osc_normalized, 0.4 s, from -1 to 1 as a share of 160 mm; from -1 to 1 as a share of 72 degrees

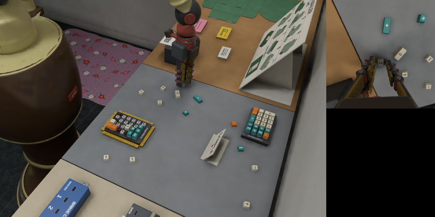R 555 198 30, -1 -1 -100, -47 -88 1, 27. Base. Camera 708 -622 779, -18 65 -74, 96 27 0

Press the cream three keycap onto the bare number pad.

[0.001, 0.003, -0.030, 0.000, 0.000, 0.000, 0.59, 0.000, 0.000, 0.000]
